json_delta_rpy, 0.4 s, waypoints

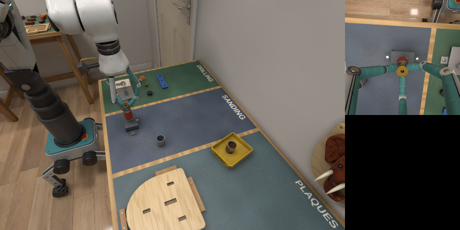R 416 -411 107, 0 0 -100, 45 89 0, 18, tips 0 -16 199, 14 7 199, -12 7 199. Base. Camera 431 -893 534, 21 65 -73, 94 -33 -2

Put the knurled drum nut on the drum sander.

{"arm": {"position": {"x": -0.8, "y": 0.2, "z": -0.5}, "rotation": {"roll": -0.1, "pitch": 0.2, "yaw": -56.3}, "grip": 0.02, "thumb": {"thumb_x": 0.0, "thumb_y": 10.3, "thumb_z": -2.8}, "index": {"index_x": -17.0, "index_y": -7.0, "index_z": -6.0}, "middle": {"middle_x": 12.1, "middle_y": -9.0, "middle_z": -5.0}}, "base": {"forward": 0.0, "left": 0.1, "turn_left": 0.0}}
